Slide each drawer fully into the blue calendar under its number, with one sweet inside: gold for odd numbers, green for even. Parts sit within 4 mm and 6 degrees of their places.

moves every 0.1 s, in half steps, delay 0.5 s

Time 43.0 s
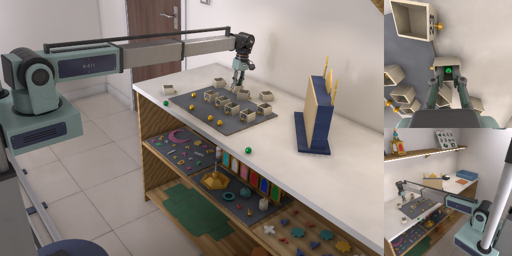C530 R561690701488599491586515548020e549631690

R446492384504492496500
R444502378502492496500
R442504376502492496500
R442506378504492496500
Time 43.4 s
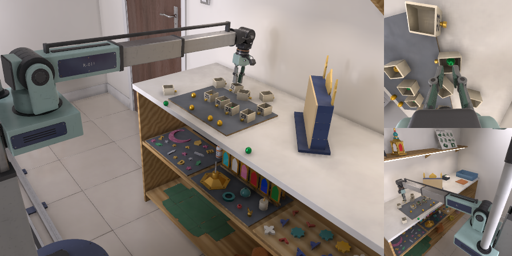C530 R561681699489599492586514549020e548623688

R442506378504492494500
R442506376504490494500
R442506378504490496500
R442506376504490496500
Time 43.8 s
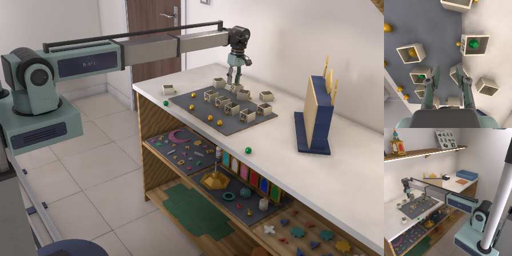C530 R551678678492599494584510554038e534620664

R442506378504492496500
R442504378502492496500
R444504380502492496500
R445504386502492496500
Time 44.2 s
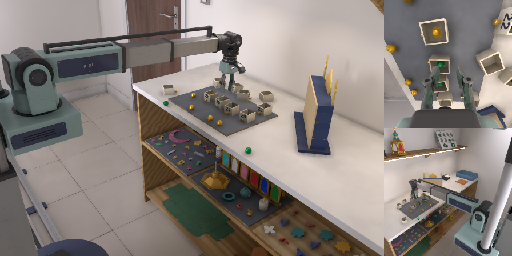C530 R542679659495600496582507557038e525620647

R455504409502494496500
R468502435502496498500
R483502465
R494500484500498500500
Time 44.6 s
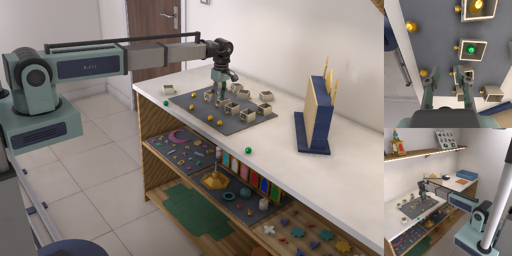C530 R532679638498600498578503562038e512621626

hold
hold
R500500500
hold
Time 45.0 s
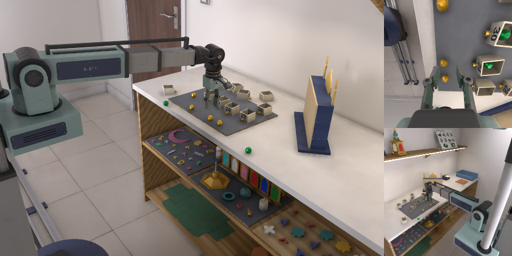C530 R524680620500600500576500565038e502621608

R500508500
R500520500
R500534500
R500544500
R500546500
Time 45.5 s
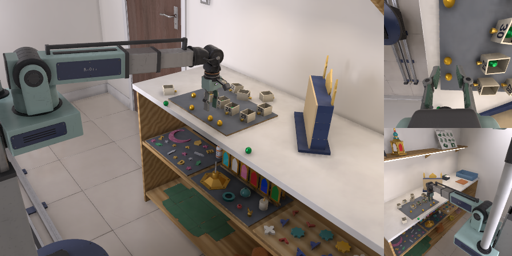C530 R523680619500600500575500566038e501621608

R500538500
R500526500
R500516500
hold
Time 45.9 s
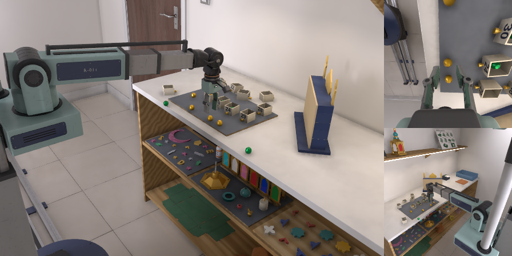C530 R523685619500600500575500566038e501625608

hold
R500500500500500500481
hold
hold
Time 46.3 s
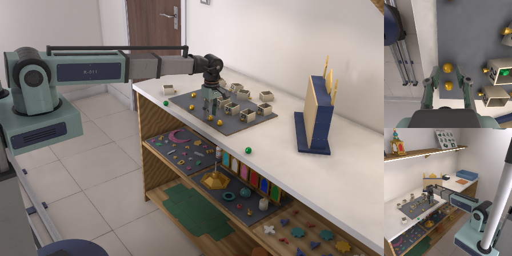C530 R523690619500600500575500566038e502629608

hold
hold
R500500500500500500496
hold
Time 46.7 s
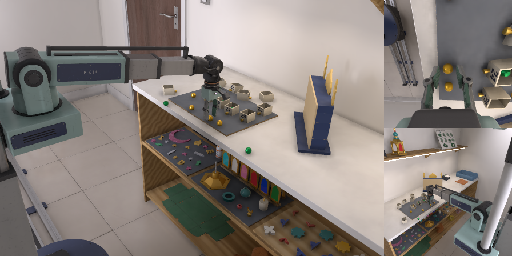C530 R523691619500600500575500566032e502630608

hold
R500486500
R504468500
R520442503
R544428503
R578438506
R604462507
R620484508
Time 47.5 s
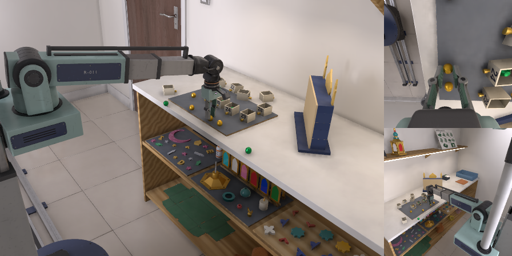C530 R523689619500600500575500566022e502628608

R626496508
R626500508
R618502508
R596502505
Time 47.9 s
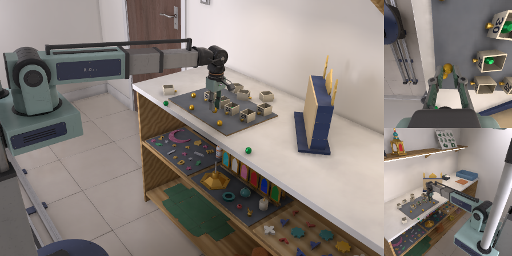C530 R530680620500600500575500566022e508621609

R566500504
R536500503
hold
hold
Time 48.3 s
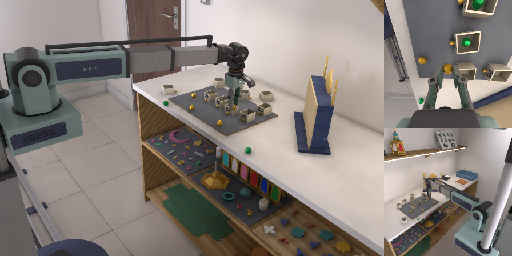C530 R551678621499600500575501566022e528619611

hold
hold
R500514500
R500528500
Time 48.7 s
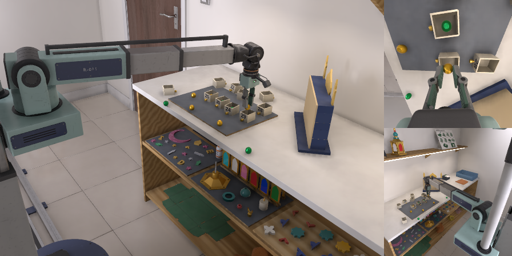C530 R565678622500600500575500566022e542620612

R500540500
R500544500
R500540500
R500532500
R500524500
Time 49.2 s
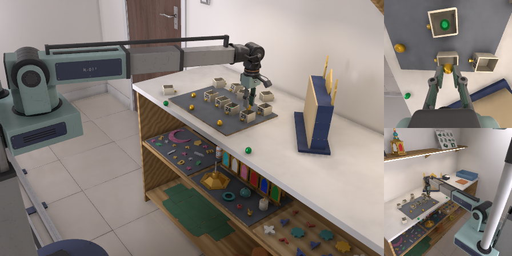C530 R565678622500600500575500566022e542620612

hold
R500508500
R500502500500500500510
R500500500500500500504
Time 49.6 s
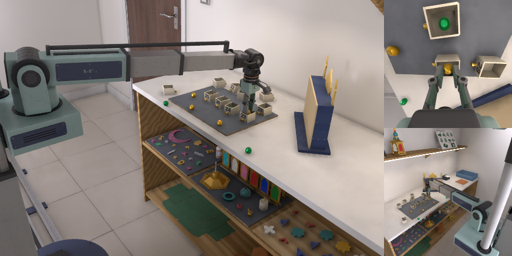C530 R565686622500600500575500566022e542627612

R500500500
hold
hold
hold
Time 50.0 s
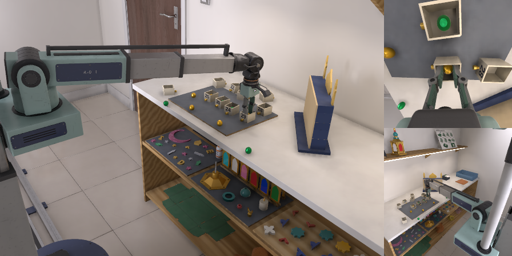C530 R565689622500600500575500566022e542629612

hold
hold
R500500500500500500495
hold
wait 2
